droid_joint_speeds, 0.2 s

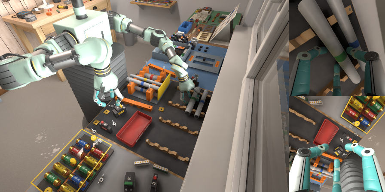R joints 119 59 -104 106 -113 118 6, 449 -337 1011, 0 0 -100, -100 0 0, 50, tips 0 -33 147, 28 16 147, -29 17 147. L joints 79 8 -93 52 -137 73 32, 723 62 777, 45 0 -89, 89 0 45, 58, tips 0 37 146, 32 -18 147, -32 -19 147. Torso joints 290. Base. Camera 812 -667 1492, -36 61 -70, 88 48 -4

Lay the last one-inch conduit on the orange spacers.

[0.00, 0.00, 0.00, 0.00, 0.00, 0.00, 0.00, 0.65, 0.000, 0.000, 0.000, 0.000, 0.000, 0.000, 0.000, 0.000, 0.000, 0.00, 0.01, 0.00, 0.01, 0.00, 0.00, 0.00, 0.72, 0.000, -0.060, 0.000, -0.056, 0.032, 0.000, 0.055, 0.031, 0.000, 0.000, 0.000, 0.000, 0.00]
